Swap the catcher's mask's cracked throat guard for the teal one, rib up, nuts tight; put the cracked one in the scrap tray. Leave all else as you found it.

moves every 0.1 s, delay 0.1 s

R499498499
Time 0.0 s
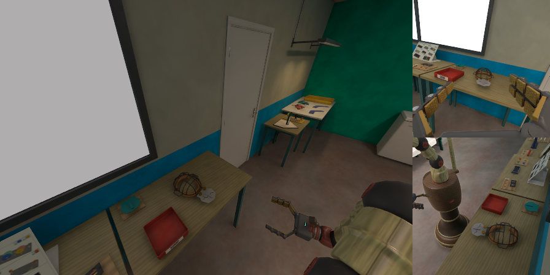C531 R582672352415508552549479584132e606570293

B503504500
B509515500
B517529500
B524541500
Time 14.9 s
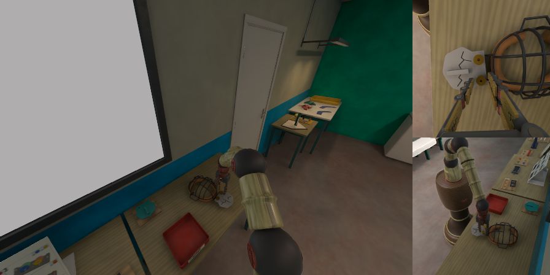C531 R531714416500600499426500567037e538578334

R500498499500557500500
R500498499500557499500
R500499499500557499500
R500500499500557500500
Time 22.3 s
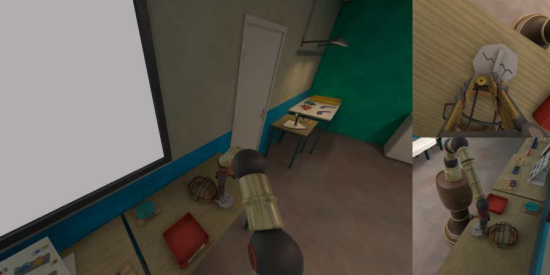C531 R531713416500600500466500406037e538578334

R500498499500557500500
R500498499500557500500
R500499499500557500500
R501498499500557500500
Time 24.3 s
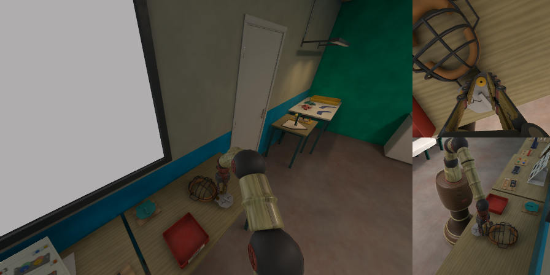C531 R531715416500600500593500536027e538579334

hold
hold
R500498499500477500497
R500498499500454500500
R500498499500444500500
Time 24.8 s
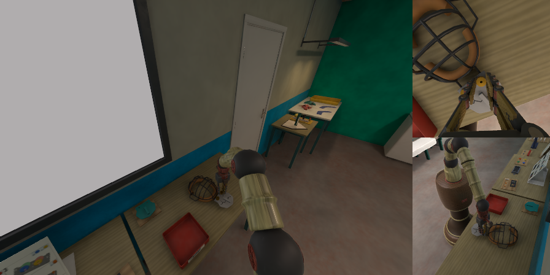C531 R531715416500600500590500545024e538579334

R501498499500444500500
R501498499500443501500
R501498499500443501500
R501498499500443500500
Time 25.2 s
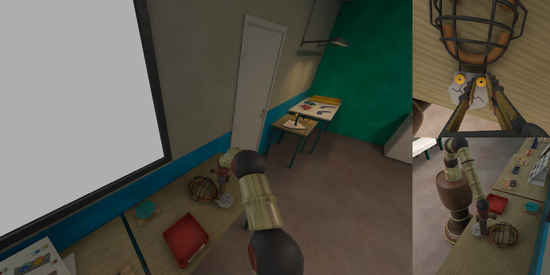C531 R531715416500600500529500596024e538579334

R500498499500443500500
R500498499500444501500
R500498499500444501500
R500498499500443500500
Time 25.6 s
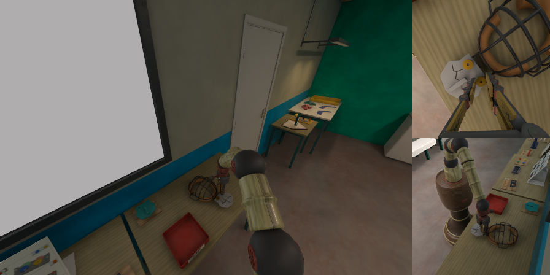C531 R531715416500600500451500587024e538579334

R500498499500443500500
R500498499500443501500
R500498499500443501500
R500498499500443500500
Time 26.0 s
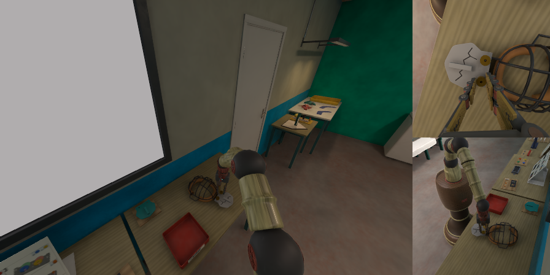C531 R531715416500600499403500523024e538579334

R500498499500444500500
R500498499500444501500
R500498499500443501500
R500498499500443501500
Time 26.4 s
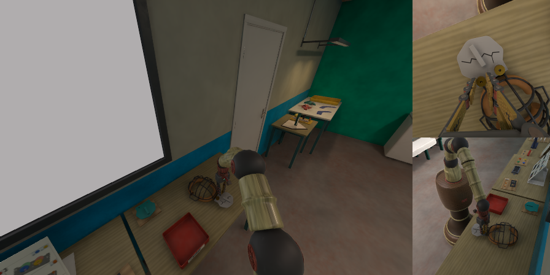C531 R531715416501600499416500446024e538579334

R500498499500443501500
R500498499500444501500
R500498499500444500500
R500498499500443500500
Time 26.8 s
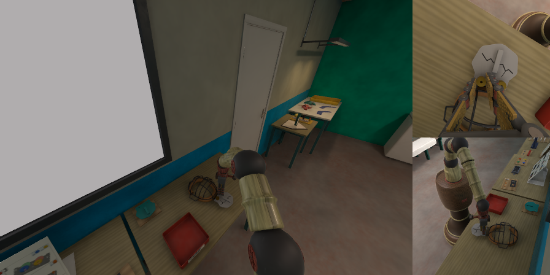C531 R531715416500600500482500402024e538579334

R500498499500443500500
R500498499500443501500
R500498498500443500500
R500498498500443500500
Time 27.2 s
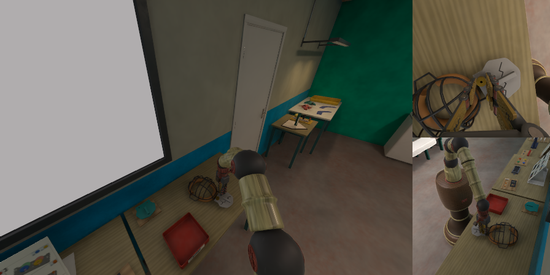C531 R531714416500600500560500420024e538579334

R500498498500447500513
R501498499500464500500
R501498499500482500500
R501498499500494500500
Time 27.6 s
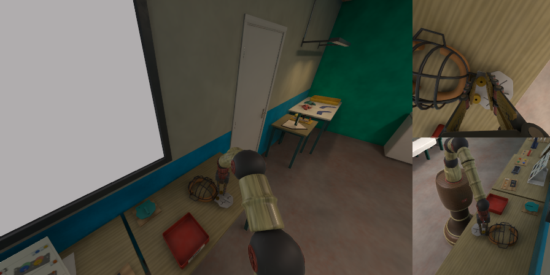C531 R531714416500600501597500477024e538579333

R501498499500498500500
hold
hold
hold
